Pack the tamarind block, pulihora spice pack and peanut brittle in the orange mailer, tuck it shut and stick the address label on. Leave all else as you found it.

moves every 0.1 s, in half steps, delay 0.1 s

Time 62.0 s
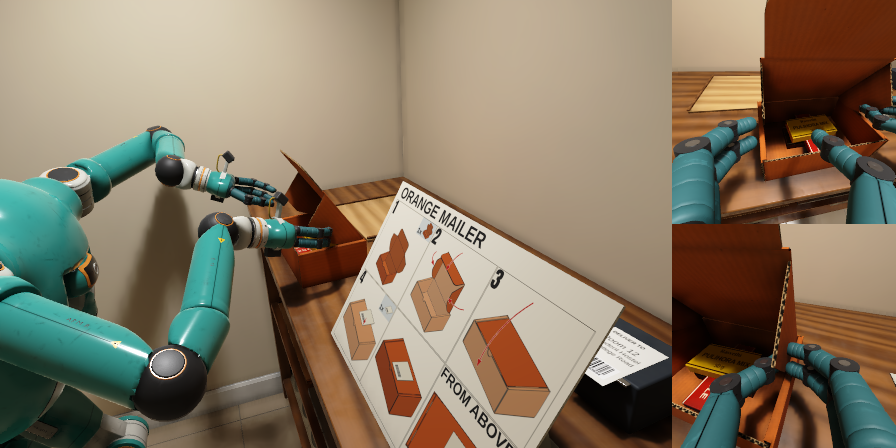C521 R484591471576532556561491421000t500493645i512510646m488509645e437595367 L452581512592539510510501401060t500539645i512462646m488462647e368553575

L493492502502494501500e529630486
L498474548500502508500e467560511
L507448575502516515500e411464540
L514438586503526518500e387418543
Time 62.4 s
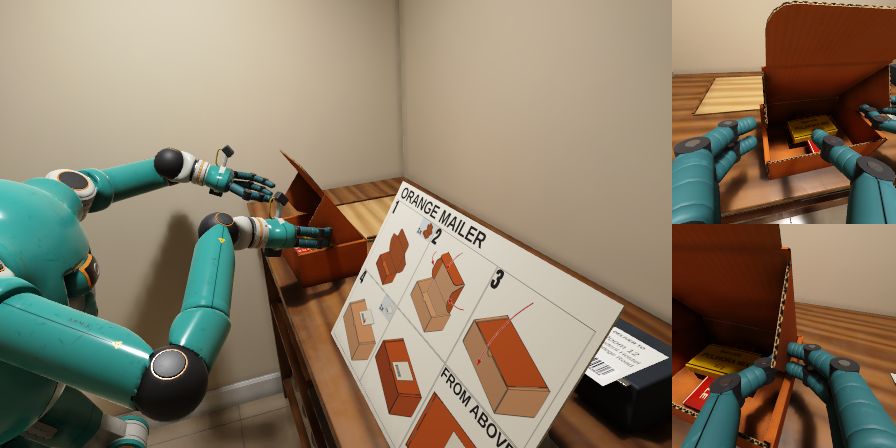C521 R484591471576532556561491421000t500493645i512510646m488509645e438595367 L452575518589545507506504400060t500539645i512462646m488462647e365569577

L519442589499530516500e393420529
Ri500483493e500496500 L530444586498530514500e430442512
L544446578500532513500
L561450554505536512500
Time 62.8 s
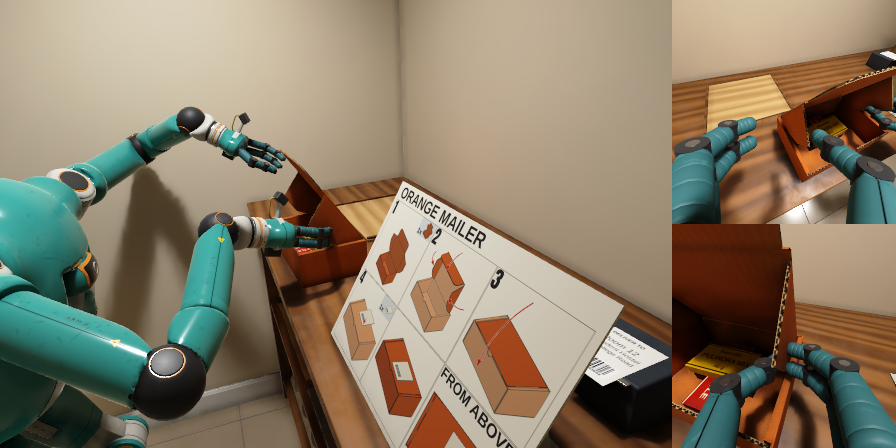C521 R484591471576532556561491421000t500493645i512510646m488509645e437594367 L457564535584554490486503401060t500539645i512462646m488462647e351557581

L579456524508536509500
L590470492511532505500
Ri500484494m500499500 L596478466513530504500
L595484449516526503500
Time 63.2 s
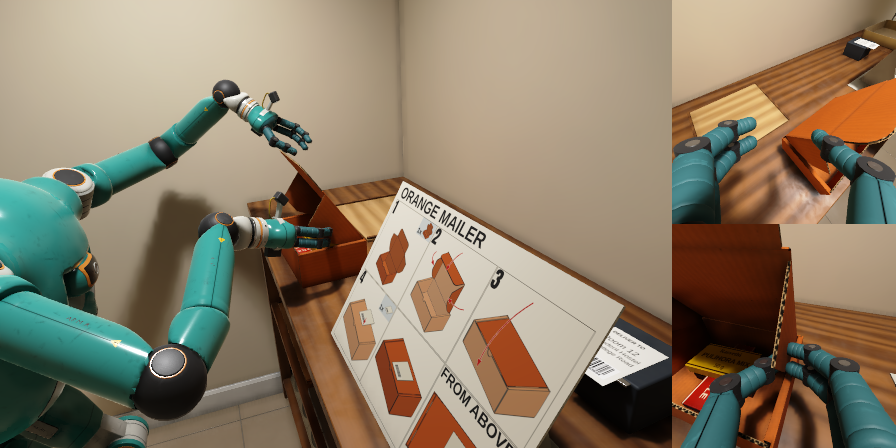C521 R484591471576532556561491421000t500493645i512510646m488509645e437594367 L475556537575560472460507408060t500539645i512462646m488462647e368560576

L591490440515520500500
L586492436515520498500
Ri500483493 L584494435515522500500
L574494433514524502500
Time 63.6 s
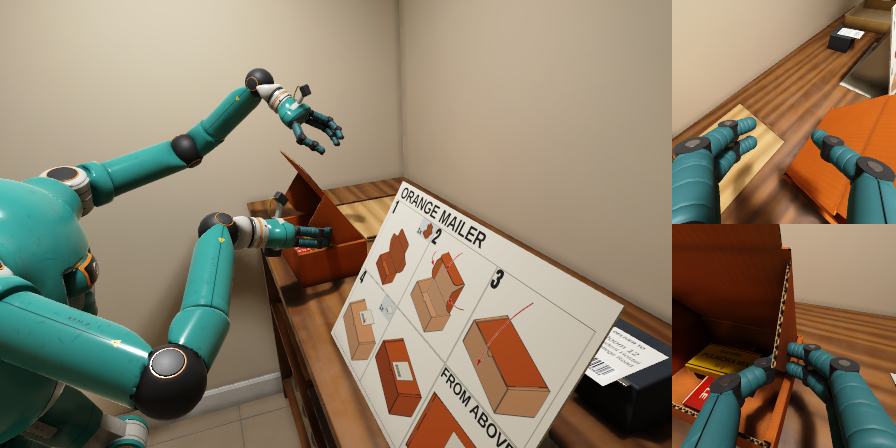C521 R484591471576532556561491421000t500493645i512510646m488509646e437594367 L494553524568565465444515419060t500539645i512462646m488462647e392558561

L557494434511528505500
L510496453505530512500
L462500474499530516500
L432502490495530517500
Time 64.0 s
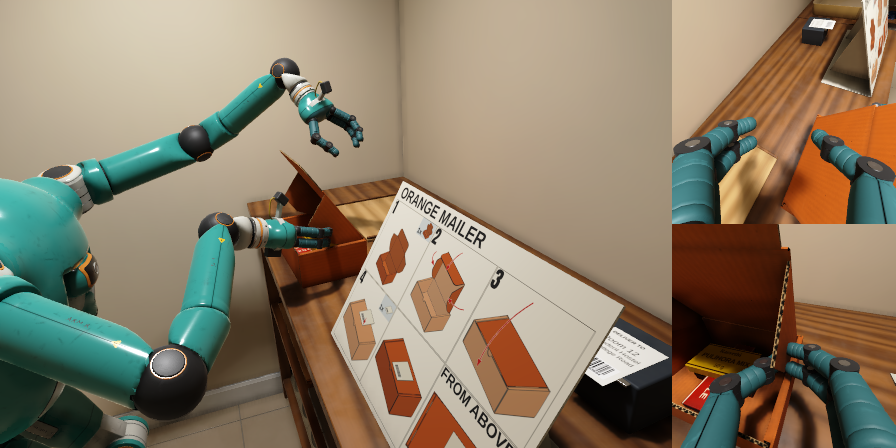C521 R484591471576532556561491421000t500493645i512510646m488508645e437594367 L499552510551572454424513436060t500539645i512462646m488462647e405549543

L425502494492530519500
L437504496493526517500
L453502496495518511500
L461506492498510506500
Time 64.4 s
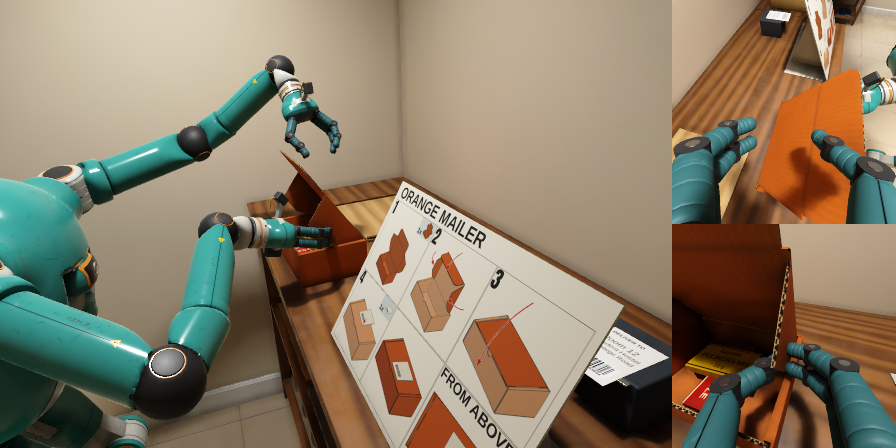C521 R484591471576532556561491421000t500493645i512510646m488508646e437594367 L486553509535574443413502450060t500539645i512462646m488462647e403551546

L457510489
L458520487
L462530489
L466540490
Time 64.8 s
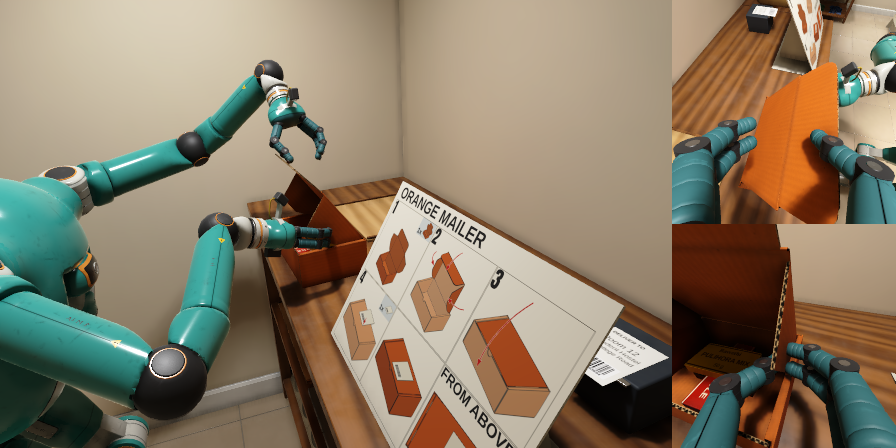C521 R484592471576533556561491422000t500493645i512509645m488508646e437594367 L477556506533574442412501452058t500537645i512462646m488462647e399555553

Ri500485494m500493496 L473546492
L483548495503500490500t500503500
L490546497507500477500
L496540499509500476500t500504501
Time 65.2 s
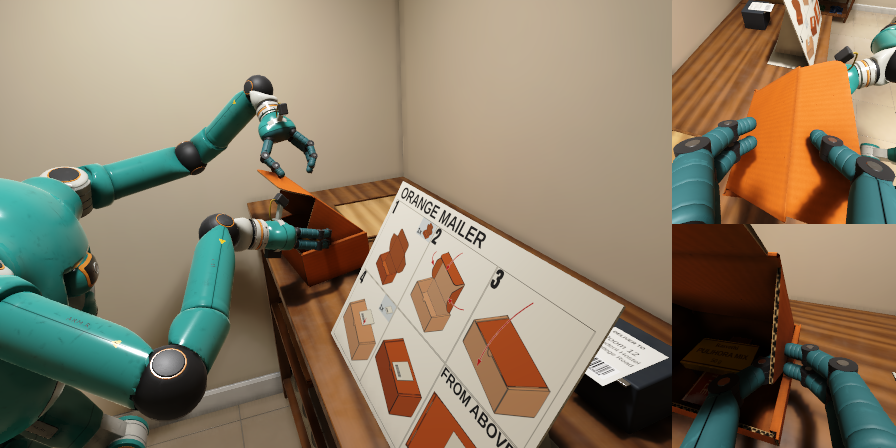C521 R484592471576533556562491422000t500491645i512507645m488506644e437595367 L472563505537573442413506452058t500537645i512462646m488462647e394563559

Rt500518490i500488496m500497499 L502532501511500478500
L504526499510500480500t500504501
L506526500508500479500t500505501
L511528503505500485500
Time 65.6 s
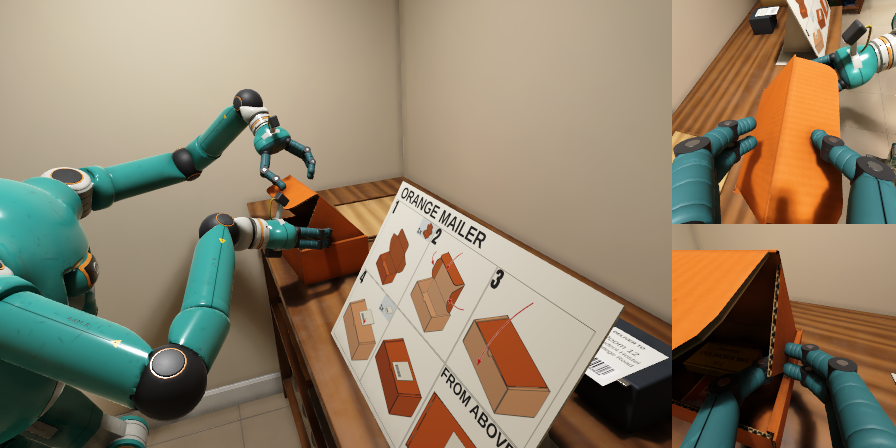C521 R485592471576532556561491422000t500491645i512508645m488505644e437594367 L472568505548569446415523453059t500539645i512462646m488462647e388568564

L519534508504500495500
L525534507498500512500
L525532507493500525500
L517522505494500519500t500499500
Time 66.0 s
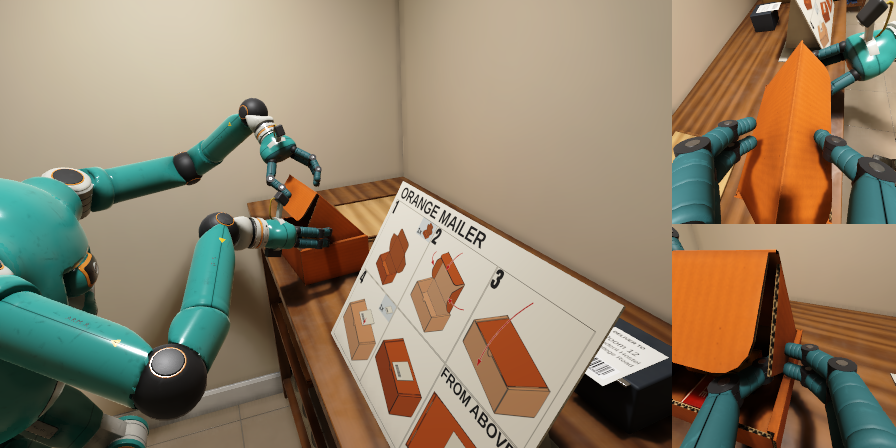C521 R485591471576532556561491422000t500491645i512508646m488506644e437594367 L475574506546570446414520453063t500542646i512462646m488462647e388571564

hold
Lt500497500
Lt500496500
Rt500515492i500489496m500498499 Lt500499500i500503500m500503500
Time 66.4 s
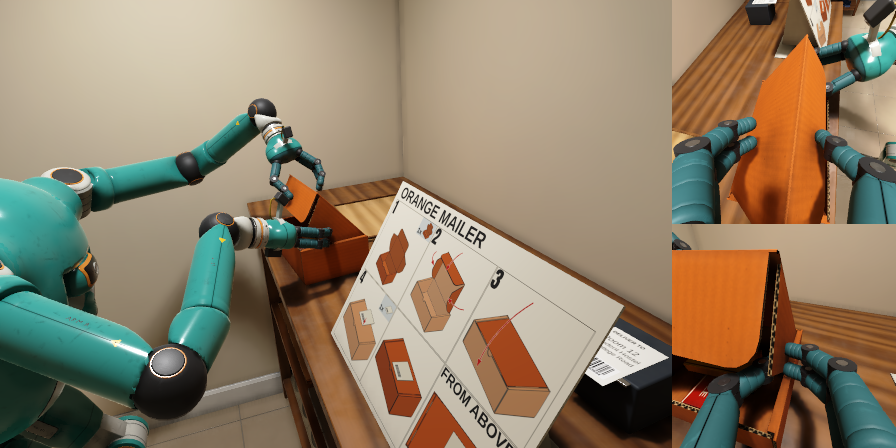C521 R485591471576532556561491422000t500491645i512508646m488506644e437594367 L476575506542572444413514453063t500542646i512462646m488462647e391571562

R498500499t500506498i500496499m500499500 L506508502504498495500t500497500i500502500m500502500
R496498499t500499500i500501500m500501500 L506510502506496487500t500494500i500504500m500504500
R496498499t500498500i500502500m500502500 L504510501507496483500
R496500499t500497499i500502499m500503500 L504508501507496483500t500494500i500504500m500504500
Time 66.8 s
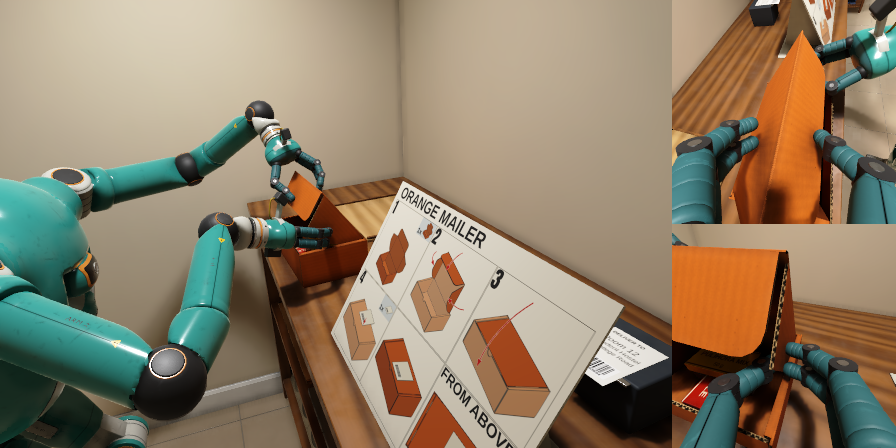C521 R484591471576532556561491422001t500490646i512510647m488506644e437594367 L476576506547570446414520452058t500540646i512465646m488465647e390571563

R496502499t500496499i500503499m500504500 L504506501503498489500t500495500m500504500
R495502496t500488500i500512500m500513502 Li500503500
R482498490t500487500i500514500m500514502 Lt500494499i500504499m500505499
R465494483i500511501m500512502e498498487 L504504501i500504500
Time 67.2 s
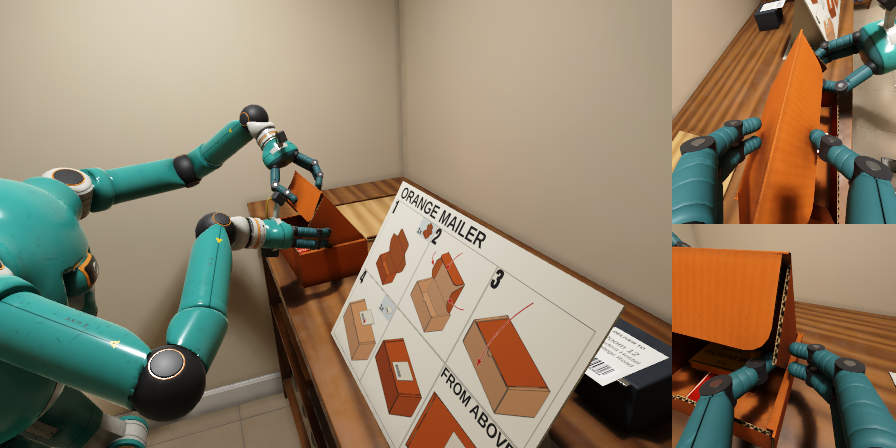C521 R483591470576532556562491422016t500482645i512517646m488514645e437594366 L477577506551568448416526452052t500537646i512468646m488468647e387573564

R449492476t500495500m500507501e497496482 L498510499504498493500
R442488470499500502500m500504501e496494478 L492516498507498483500
R450474452495498511500e499468462 L487524496509500478500t500494500i500503500m500506500
R464462433487496523500e500438446 L483530495510500474500t500495500
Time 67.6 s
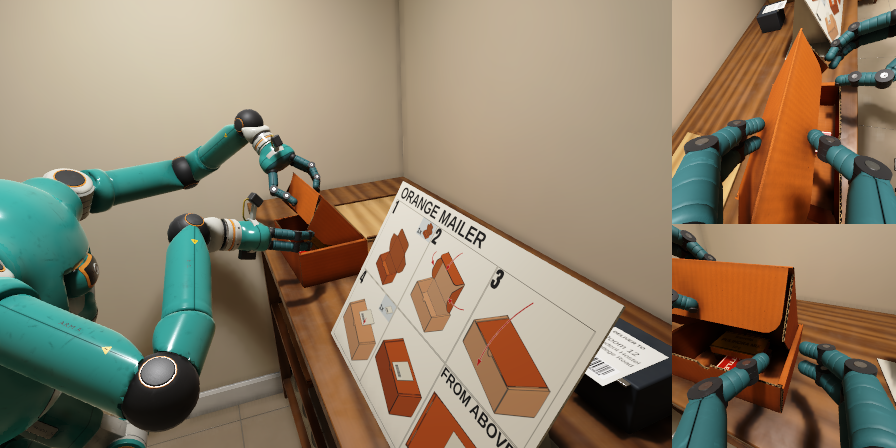C521 R471589464575534556562491422032t500475645i512524647m488523646e436594362 L475578505557565450419535453048t500534645i512471646m488468646e385574566

R472456421485494529500e491424433 L482532497511498470500t500497500i500501500m500505500
R472456419485492529500e482422428 L485534495511498470500t500499500i500499500
R470460418483490528500 L487534496510500474500t500501500i500498500m500504499
R466462419482488526500 L488532498507500475500
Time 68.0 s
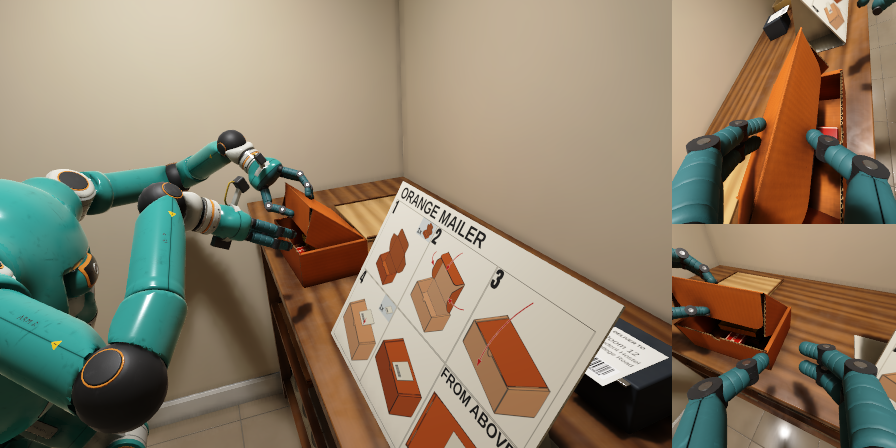C521 R464580447564554554567495426032t500475645i512524647m488524647e434579348 L471584504570555455429555456046t500533645i512473646m488468647e376580571

R464466418480488523500 L490526499506500481500i500498500m500503500
R461470421481488521500 L490522497506500487500
R465476437489492516500 L494514498499500502500
R471484452495496509500 L496506501492500521500
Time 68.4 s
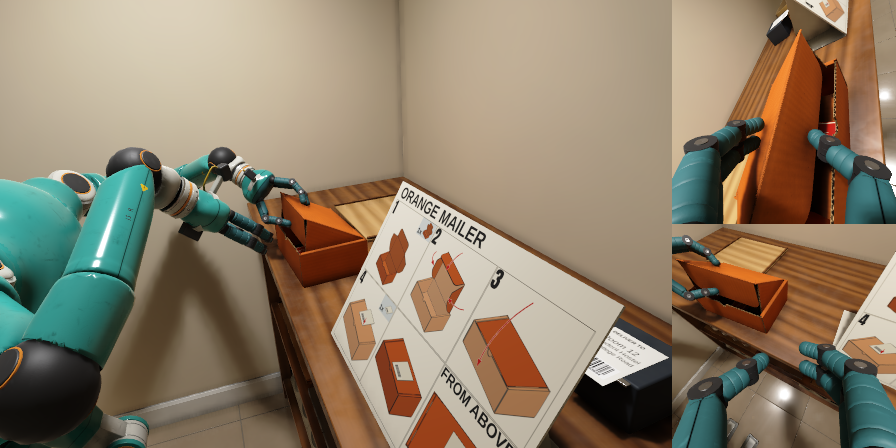C521 R456574429550570550573497432032t500475645i512524647m488524647e426566334 L469588503576548457436565459050t500535645i512471646m488466647e370584573

R477488460498496508500 L498500501491498529500t500499500
R476488462498496506500e452472457 L498500499491498531500t500497500m500507499
R475490463499498504500 L494504498488500532500t500494499i500503500m500512498
R476490468499498504500 L489506497488500534500t500490498i500505499m500514497
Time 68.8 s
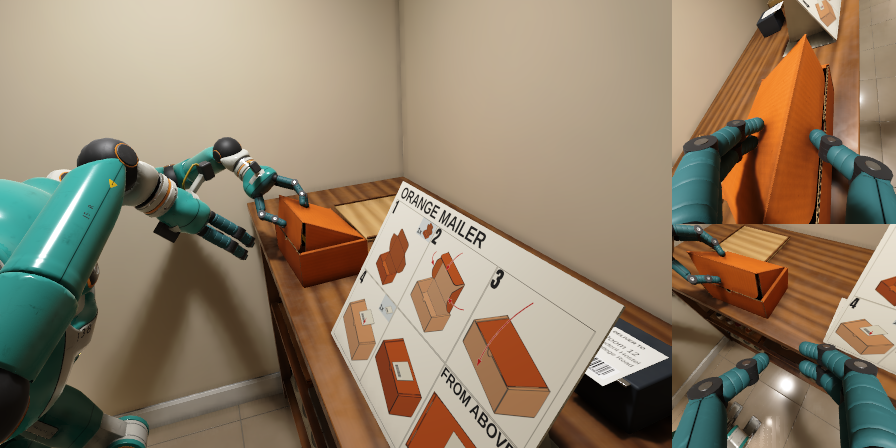C521 R449571419546574550575499433032t500475645i512524647m488524647e413559322 L467588503564561453423545454051t500536646i512471646m488464647e374580572

R487494481 L487508496491500531500
R496498493 L489510495492500527500t500497500i500502500m500509499
L492516498489500528500i500499500m500507499
L494516498489500530500t500500501i500498501
